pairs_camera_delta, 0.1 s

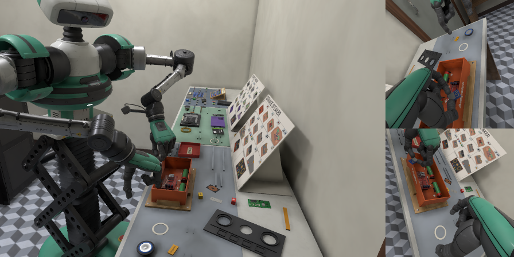R -132 163 702, -5 92 38, 80 -19 57, 47, tips 15 5 124, 15 90 125, 6 43 74, -10 40 66, -21 39 60. L -120 110 923, -5 93 37, -51 -35 78, 4, tips 18 -33 106, 19 -59 108, 6 -45 63, -10 -43 56, -22 -42 51. Base. Camera 1347, 5 -93 -37

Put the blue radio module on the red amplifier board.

R: grip=+1 thumb thumb_x=+0 thumb_y=+0 thumb_z=+0 index index_x=+0 index_y=+0 index_z=+0 middle middle_x=+0 middle_y=+0 middle_z=-1 ring ring_x=+0 ring_y=+0 ring_z=+0 little little_x=+0 little_y=+0 little_z=+0 | L: position x=+0 y=+0 z=+0 grip=-4 thumb thumb_x=+0 thumb_y=-3 thumb_z=-2 index index_x=+1 index_y=+4 index_z=-2 middle middle_x=+0 middle_y=+1 middle_z=+1 ring ring_x=+0 ring_y=+1 ring_z=+0 little little_x=+1 little_y=+1 little_z=+1 | base forward=+2 left=-11 turn_left=+1.4
